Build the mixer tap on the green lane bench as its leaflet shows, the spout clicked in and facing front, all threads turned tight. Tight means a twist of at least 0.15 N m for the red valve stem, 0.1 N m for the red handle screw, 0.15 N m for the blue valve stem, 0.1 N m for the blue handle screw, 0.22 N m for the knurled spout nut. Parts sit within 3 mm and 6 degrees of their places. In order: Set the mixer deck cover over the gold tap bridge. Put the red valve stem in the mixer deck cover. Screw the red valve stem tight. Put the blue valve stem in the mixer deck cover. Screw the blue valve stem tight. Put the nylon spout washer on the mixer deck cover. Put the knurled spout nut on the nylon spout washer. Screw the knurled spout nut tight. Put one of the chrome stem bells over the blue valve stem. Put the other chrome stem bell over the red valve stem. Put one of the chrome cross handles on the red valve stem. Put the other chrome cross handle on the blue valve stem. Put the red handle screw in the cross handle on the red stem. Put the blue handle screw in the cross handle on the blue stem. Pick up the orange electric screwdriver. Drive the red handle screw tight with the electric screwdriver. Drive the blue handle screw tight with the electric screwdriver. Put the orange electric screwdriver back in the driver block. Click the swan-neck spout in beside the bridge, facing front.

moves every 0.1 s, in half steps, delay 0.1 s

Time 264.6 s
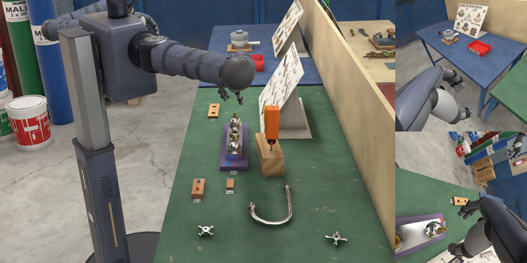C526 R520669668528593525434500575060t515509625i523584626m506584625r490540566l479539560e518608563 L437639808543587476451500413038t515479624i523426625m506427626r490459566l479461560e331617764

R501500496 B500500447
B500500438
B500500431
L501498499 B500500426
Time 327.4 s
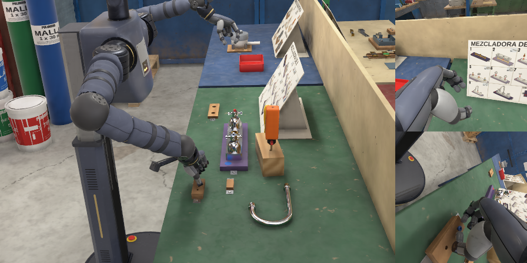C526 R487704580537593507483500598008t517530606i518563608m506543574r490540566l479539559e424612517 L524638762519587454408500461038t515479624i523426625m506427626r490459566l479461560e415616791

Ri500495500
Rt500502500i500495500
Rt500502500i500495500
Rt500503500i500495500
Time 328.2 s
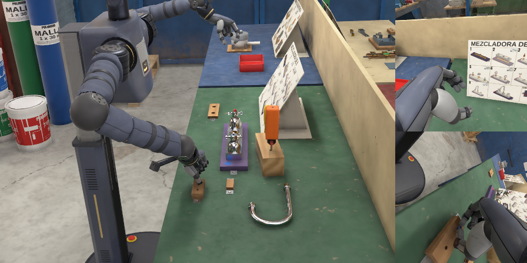C526 R487704580537593507483500598000t517534607i519555609m507543574r490540566l479539559e424612517 L524638762519587454408500461038t515479624i523426625m506427626r490459566l479461560e415616791

Rt501503499i501497499r500500497l500500497
Ri500497499m500500498r500500497
R500492500
R500486500
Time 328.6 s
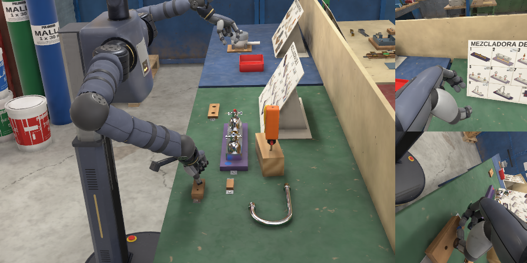C526 R487703580537593507483500598000t517534607i519555608m507543570r490540562l479539557e424612517 L524638762519587454408500461038t515479624i523426625m506427626r490459566l479461560e415616791

R500482500
R500482500
R500480500
R500482500
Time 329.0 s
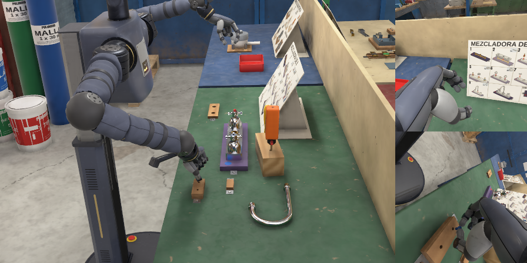C526 R487700580537593507483500598000t518534607i519555608m507543570r490541562l479539556e422611517 L524638762519587454408500461038t515479624i523426625m506427626r490459566l479461560e415616791

R500488500
hold
hold
hold
R504496507
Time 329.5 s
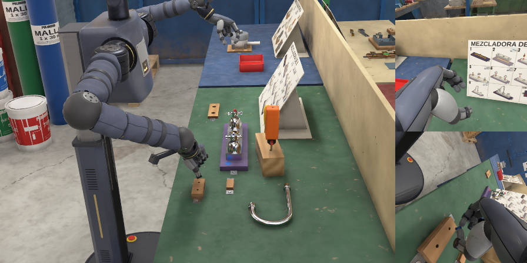C526 R487698580537593507483500598000t518534607i519555608m507543570r490541562l479539556e420611517 L524638762519587454408500461038t515479624i523426625m506427626r490459566l479461560e415616791

R512488517
R523476531
R532466542499502499500
R539456555
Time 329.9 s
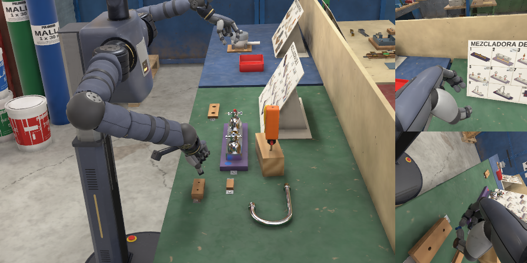C526 R489695584537593507483500598000t518534607i519555608m507543570r490541562l479539556e423611517 L524638762519587454408500461038t515479624i523426625m506427626r490459566l479461560e415616791

R545448563
R546440564
R548438563
R546436562
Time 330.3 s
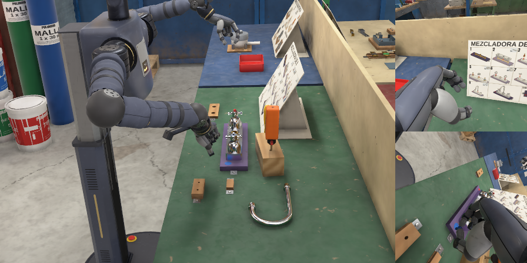C526 R499684596537593506483501599000t518534607i519555608m507543570r490541562l479539556e436610518 L524638762519587454408500461038t515479624i523426625m506427626r490459566l479461560e415616791

R545440563
R546452564
R548466566
R545484560
